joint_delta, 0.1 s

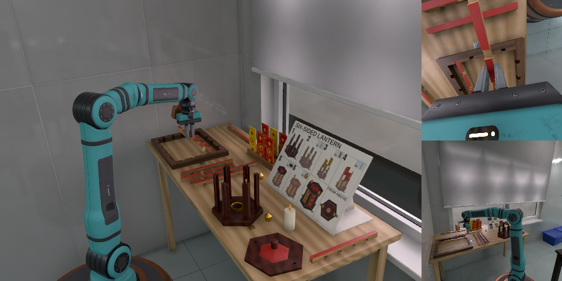R joints -25 2 101 0 79 -56, 610 255 142, -4 -3 -100, -99 15 4, 13. Base. Camera -173 -1218 833, 48 78 -40, 84 -54 -6

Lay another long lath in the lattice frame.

R439525494500476562487 B500500500
